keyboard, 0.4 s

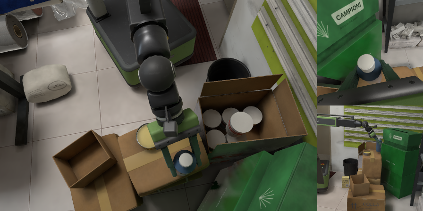R 42 553 56, 25 74 -62, -93 0 -37, 57. Camera 1206, -4 93 37, 100 5 0

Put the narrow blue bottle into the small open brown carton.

> a84 s8 q1 x9
